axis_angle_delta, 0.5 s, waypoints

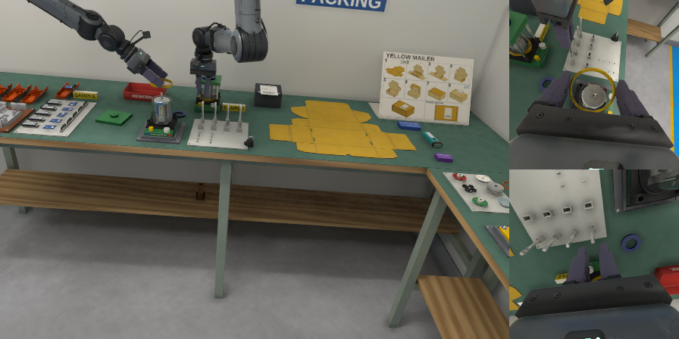R 271 -132 933, 0 0 -100, -1 100 0, 22. L 180 9 1002, 3 -77 -63, -100 -5 1, 79. Base. Camera -1240 -282 1501, 86 -5 -51, 0 -100 9

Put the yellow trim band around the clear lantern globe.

right position: 0.1 -0.1 0.0; rotation: -0.83 0.35 -0.43 0.3
left position: -1.0 0.0 -1.6; rotation: -0.56 -0.17 -0.81 3.1; gripper: 7.3
base: 0.0 0.0 0.0
